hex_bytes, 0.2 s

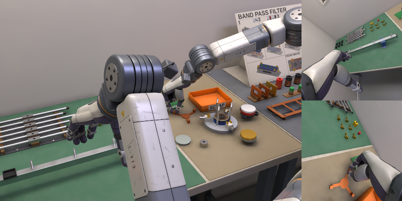R 80 649 1046, 10 99 -5, -90 11 43, 0, tips 15 37 124, 16 55 125, 6 45 63, -10 42 56, -22 41 51. L -91 424 544, 0 100 0, 72 0 -70, 96, tips 15 12 123, 21 -106 124, 4 -106 125, -13 -107 122, -28 -104 102. Base. Camera 665, 0 50 86, 100 1 0

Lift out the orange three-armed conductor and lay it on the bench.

7FF7FF7F5800800800FFD7F074983D7EA8AA83E8008008008077FB7F9800800800800800800800800800000800800800800800800800800800800800800800800800800800800
